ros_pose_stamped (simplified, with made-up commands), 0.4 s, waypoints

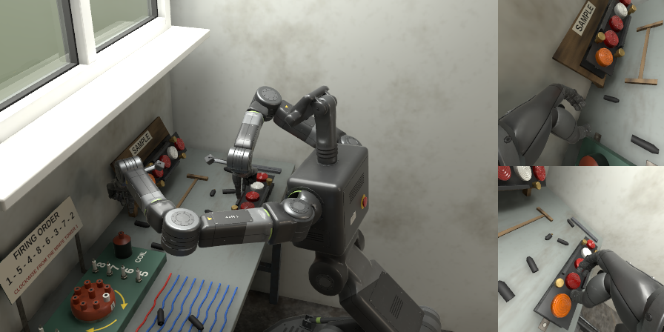R 345 7 143, 1 -2 -100, 31 -95 2, 35, tips 15 22 125, 23 71 125, 6 72 125, -10 40 66, -21 39 59. L 616 276 152, 0 0 -100, -86 50 0, 35, tips 14 -22 124, 24 -72 126, 6 -72 125, -10 -40 66, -22 -39 59. Base. Camera -370 1334 1132, 39 -77 -51, -88 -47 2
right_pose: {position: {x: 0.3448, y: 0.0072, z: 0.1426}, orientation: {x: 0.987, y: 0.159, z: 0.005, w: 0.012}}
right_gripper: {position: 0.0349}
right_thumb: {thumb_x: 0.0150, thumb_y: 0.0217, thumb_z: 0.1247}
right_index: {index_x: 0.0234, index_y: 0.0714, index_z: 0.1252}
right_middle: {middle_x: 0.0063, middle_y: 0.0718, middle_z: 0.1252}
right_ring: {ring_x: -0.0101, ring_y: 0.0404, ring_z: 0.0657}
right_little: {little_x: -0.0215, little_y: 0.0388, little_z: 0.0594}
left_pose: {position: {x: 0.6159, y: 0.2755, z: 0.1524}, orientation: {x: -0.499, y: 0.867, z: 0.000, w: 0.000}}
left_gripper: {position: 0.0350}
left_thumb: {thumb_x: 0.0144, thumb_y: -0.0217, thumb_z: 0.1238}
left_index: {index_x: 0.0239, index_y: -0.0716, index_z: 0.1257}
left_middle: {middle_x: 0.0063, middle_y: -0.0718, middle_z: 0.1250}
left_ring: {ring_x: -0.0100, ring_y: -0.0399, ring_z: 0.0659}
left_little: {little_x: -0.0216, little_y: -0.0388, little_z: 0.0594}
base: {forward: 0.0000, left: 0.0000, turn_left: 0.000}

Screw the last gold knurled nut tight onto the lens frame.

right_pose: {position: {x: 0.2705, y: -0.0097, z: 0.1560}, orientation: {x: 0.987, y: 0.159, z: 0.002, w: 0.004}}
right_gripper: {position: 0.0350}
right_thumb: {thumb_x: 0.0152, thumb_y: 0.0217, thumb_z: 0.1248}
right_middle: {middle_x: 0.0061, middle_y: 0.0723, middle_z: 0.1252}
right_little: {little_x: -0.0214, little_y: 0.0393, little_z: 0.0591}
left_pose: {position: {x: 0.6154, y: 0.2753, z: 0.1525}, orientation: {x: -0.499, y: 0.867, z: -0.001, w: 0.000}}
left_gripper: {position: 0.0354}
left_thumb: {thumb_x: 0.0146, thumb_y: -0.0216, thumb_z: 0.1238}
left_middle: {middle_x: 0.0055, middle_y: -0.0715, middle_z: 0.1257}
left_little: {little_x: -0.0212, little_y: -0.0391, little_z: 0.0586}
base: {forward: 0.0000, left: 0.0001, turn_left: 0.000}
